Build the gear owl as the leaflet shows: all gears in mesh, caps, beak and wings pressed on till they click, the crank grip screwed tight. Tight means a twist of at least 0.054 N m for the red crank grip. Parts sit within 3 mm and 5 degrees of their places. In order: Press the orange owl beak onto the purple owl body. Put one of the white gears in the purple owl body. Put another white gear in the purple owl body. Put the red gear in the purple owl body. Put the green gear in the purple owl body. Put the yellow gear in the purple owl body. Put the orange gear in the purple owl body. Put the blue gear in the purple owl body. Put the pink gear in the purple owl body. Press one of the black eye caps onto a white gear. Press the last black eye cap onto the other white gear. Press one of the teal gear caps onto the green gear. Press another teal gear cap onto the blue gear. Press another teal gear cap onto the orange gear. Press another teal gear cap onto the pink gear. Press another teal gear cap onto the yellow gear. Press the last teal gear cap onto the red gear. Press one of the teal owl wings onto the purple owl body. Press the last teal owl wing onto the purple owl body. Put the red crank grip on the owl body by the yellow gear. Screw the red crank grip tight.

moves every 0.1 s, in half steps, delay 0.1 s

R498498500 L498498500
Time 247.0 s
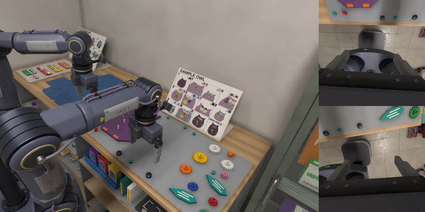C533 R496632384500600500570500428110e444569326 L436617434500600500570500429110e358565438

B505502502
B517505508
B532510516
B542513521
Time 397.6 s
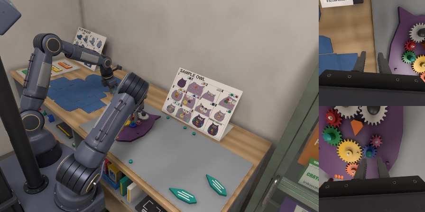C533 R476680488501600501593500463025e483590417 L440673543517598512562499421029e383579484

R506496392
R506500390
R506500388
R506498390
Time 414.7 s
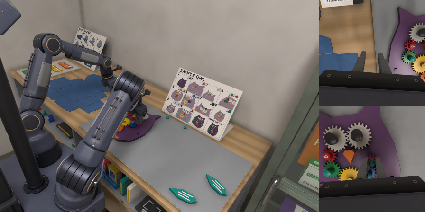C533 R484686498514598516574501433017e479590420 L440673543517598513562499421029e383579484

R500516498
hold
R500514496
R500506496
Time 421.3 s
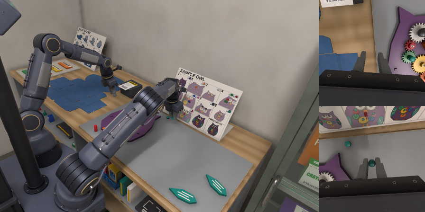C533 R529679499515598516574500433017e495602418 L440673543517598513562499421029e383579484

R385498499
R387500500
R383500499
R385498499
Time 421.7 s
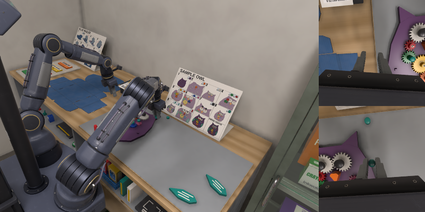C533 R506679499515598516574500433017e487593417 L440673543517598513562499421029e383579484

R387498500
R387500500
R383500499
R387502500e460492516
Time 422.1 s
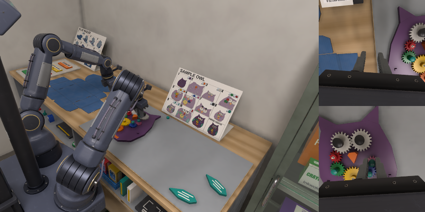C533 R482679499515598516574500433017e477588419 L440673543517598513562499421029e383579484

R416512499
R442524500
R472522499
R488514497
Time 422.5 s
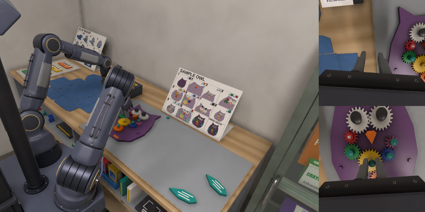C533 R464682500515598516574500433017e470587423 L440673543517598513562499421029e383579484

hold
hold
hold
hold
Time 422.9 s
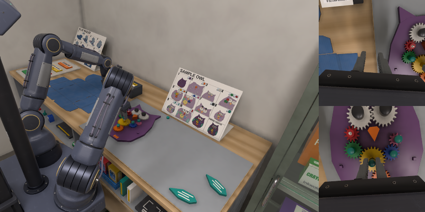C533 R463684500514598516574500433017e469588423 L440673543517598513562499421029e383579484

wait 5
R502498498
hold
hold
hold
R498502496
R498506496500498500500
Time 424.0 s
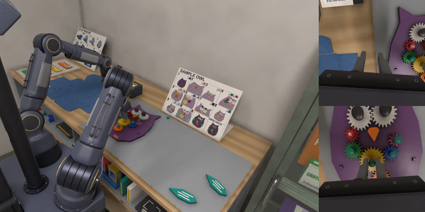C533 R463683500514598516574500433017e469588423 L440673543517598513562499421029e383579484

R498512496
R500512496
R500514496
R500514498
